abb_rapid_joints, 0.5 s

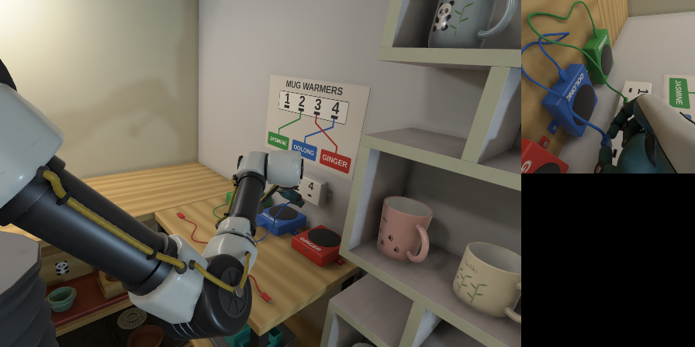R joints 23 34 92 29 -56 -55, 602 -473 123, 45 -56 -70, 76 64 -2, 4, tips 19 34 106, 18 60 108, 6 45 62, -10 43 56, -22 42 51. Torso joints 297. Base. Camera -142 -464 472, 93 12 -35, 16 -98 8
MoveAbsJ [23.4,33.5,91.9,28.7,-55.6,-54.9], vmax, fine, tool0;
g_MoveTo 3.7;
Set_thumb [18.6,33.8,106.5];
Set_index [18.1,59.9,107.9];
Set_middle [6.3,45.2,62.1];
Set_ring [-10.2,42.9,56.0];
Set_little [-21.9,41.9,50.8];
Set_torso [297.3];
Set_base [0.0,0.0,0.0];

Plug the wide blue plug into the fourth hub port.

MoveAbsJ [31.6,34.9,79.9,43.5,-54.8,-73.2], vmax, fine, tool0;
g_MoveTo 0.0;
Set_thumb [18.6,48.3,98.0];
Set_index [21.0,45.8,100.4];
Set_middle [6.3,44.9,62.5];
Set_ring [-10.6,42.5,55.6];
Set_little [-21.5,41.9,50.7];
Set_base [0.1,0.0,0.0];
